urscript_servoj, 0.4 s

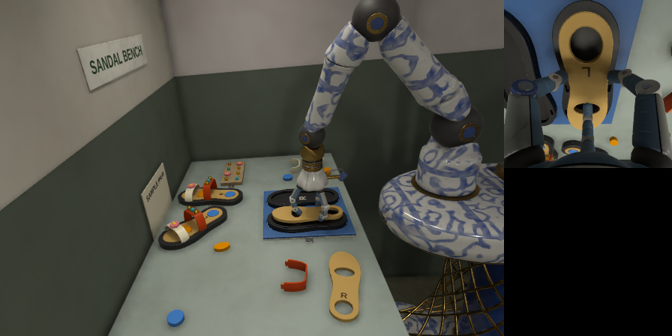R joints -6 34 -21 129 32 22 -101, 402 -72 54, 0 0 -100, 50 86 0, 66, tips 0 -42 146, 36 20 146, -35 19 146. Torso joints 572. Base. Camera 504 787 638, 8 -89 -44, -100 -4 -9
servoj([-0.1067, 0.5857, -0.3580, 2.2528, 0.5554, 0.3837, -1.7592])
rq_move(137)
set_thumb([0.000, -0.042, 0.146])
set_index([0.036, 0.020, 0.146])
set_middle([-0.035, 0.019, 0.146])
set_torso([0.572])
set_base([0.000, 0.000, 0.0000])

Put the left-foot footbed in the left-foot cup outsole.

servoj([-0.0793, 0.6047, -0.3259, 2.2537, 0.5756, 0.3495, -1.7793])
rq_move(164)
set_thumb([0.000, -0.029, 0.144])
set_index([0.020, 0.010, 0.142])
set_middle([-0.020, 0.011, 0.142])
set_base([0.000, 0.000, -0.0001])
